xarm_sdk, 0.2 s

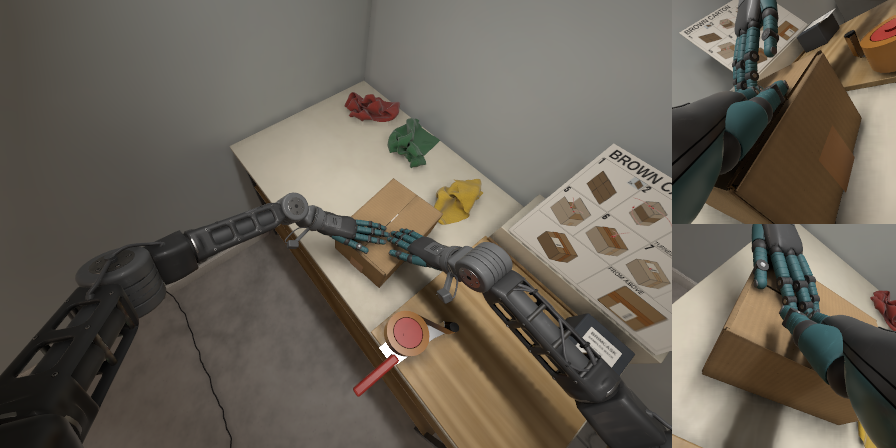R 490 -157 919, -4 -5 -100, 71 70 -7, 30, tips 56 103 75, 27 143 97, 4 153 102, -18 144 98. L 547 24 872, 4 -31 -95, -8 95 -31, 34, tips 56 -104 74, 27 -148 91, 4 -159 95, -15 -149 91. Base. Head 10 62. Camera 224 11 1598, 46 8 -88, 17 -98 0
right.set_servo_cartesian([490.4, -156.6, 918.6, -176.3, 0.6, 134.3])
right.set_gripper_position(266)
right.move_thumb(55.7, 103.4, 74.9)
right.move_index(27.2, 143.5, 96.8)
right.move_middle(4.4, 153.4, 102.1)
right.move_ring(-18.1, 144.4, 97.7)
left.set_servo_cartesian([547.3, 23.8, 871.8, -162.0, 0.5, -174.9])
left.set_gripper_position(305)
left.move_thumb(56.0, -104.0, 74.1)
left.move_index(27.2, -148.2, 91.0)
left.move_middle(4.0, -158.8, 95.0)
left.move_ring(-15.1, -149.3, 90.7)
base.move(0.0, 0.0, 0.0)
head.move(10.0, 62.0)

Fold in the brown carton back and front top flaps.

right.set_servo_cartesian([483.5, -160.9, 908.3, -172.7, 0.0, 133.8])
right.set_gripper_position(136)
right.move_thumb(56.3, 103.0, 75.0)
right.move_index(27.3, 143.5, 96.8)
right.move_middle(3.6, 133.5, 119.6)
right.move_ring(-18.1, 144.4, 97.8)
left.set_servo_cartesian([544.5, 27.0, 859.9, -164.2, -0.3, -174.1])
left.set_gripper_position(268)
left.move_thumb(55.0, -103.7, 74.5)
left.move_index(27.3, -146.0, 94.5)
left.move_middle(4.4, -153.8, 101.3)
left.move_ring(-22.2, -142.7, 97.2)
base.move(-0.1, -0.1, 0.0)
